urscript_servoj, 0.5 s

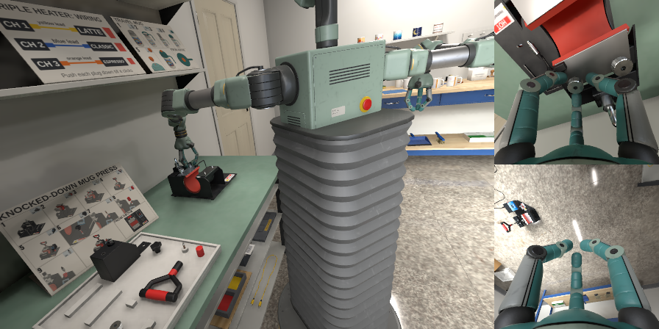R joints 92 129 -87 121 -127 116 137, 104 -586 1096, 0 0 -100, 100 -6 0, 14, tips 0 -15 147, 13 8 146, -13 7 146. L joints 89 42 -115 55 -98 81 125, 593 425 965, 0 0 -100, -75 66 0, 34, tips 0 25 146, 22 -12 146, -22 -12 147. Torso joints 490. Base. Camera -588 534 1372, 87 -32 -38, -40 -91 -15
servoj([1.6017, 2.2574, -1.5141, 2.1159, -2.2203, 2.0237, 2.3847]) # right
rq_move(230) # right
set_thumb([0.000, -0.015, 0.147]) # right
set_index([0.013, 0.008, 0.146]) # right
set_middle([-0.013, 0.007, 0.146]) # right
servoj([1.5525, 0.7381, -2.0075, 0.9606, -1.7162, 1.4179, 2.1882]) # left
rq_move(194) # left
set_thumb([0.000, 0.025, 0.146]) # left
set_index([0.022, -0.012, 0.146]) # left
set_middle([-0.022, -0.012, 0.147]) # left
set_torso([0.490])
set_base([0.000, 0.000, 0.0000])

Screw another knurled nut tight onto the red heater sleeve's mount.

rq_move(229) # right
set_index([0.013, 0.008, 0.147]) # right
set_middle([-0.013, 0.008, 0.147]) # right
servoj([1.5403, 0.7416, -1.9778, 0.9621, -1.7449, 1.4326, 2.8632]) # left
set_thumb([0.000, 0.025, 0.147]) # left
set_index([0.022, -0.013, 0.146]) # left
set_base([0.000, 0.000, 0.0001])
